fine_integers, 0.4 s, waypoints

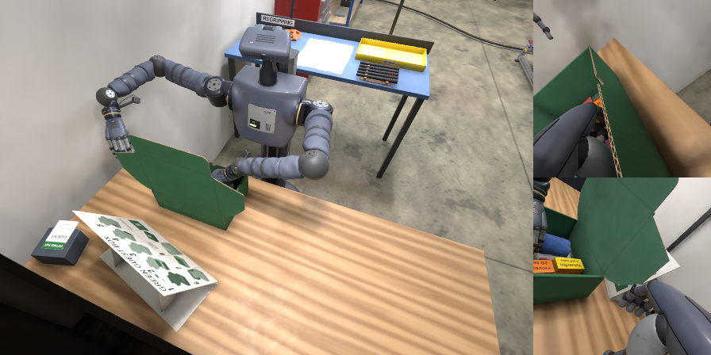R 431 -458 191, 15 14 -98, 72 66 21, 64, tips 15 8 124, 21 86 125, 4 86 125, -13 87 122, -28 89 109. L 343 -98 24, -1 -2 -100, 1 100 -2, 75, tips 15 -2 124, 21 -92 126, 4 -92 126, -13 -92 122, -28 -93 107. Base. Camera 970 329 962, -61 -21 -76, -35 93 2
43146,-45786,19138,12201,27935,2932,6378,1470,760,12430,2117,8633,12522,423,8643,12522,-1264,8675,12188,-2761,8865,10908,34307,-9800,2384,-184,-31343,342,7527,1531,-187,12448,2108,-9203,12564,387,-9225,12551,-1280,-9195,12176,-2778,-9305,10739,0,0,0

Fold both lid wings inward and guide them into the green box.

43141,-45770,19145,12201,27935,2931,6382,1458,771,12431,2112,8658,12519,426,8660,12525,-1261,8716,12188,-2762,8869,10907,36416,-7444,15590,1628,-30358,1292,7512,1535,-220,12452,2103,-9224,12561,392,-9296,12557,-1275,-9216,12175,-2774,-9324,10732,20,1,3
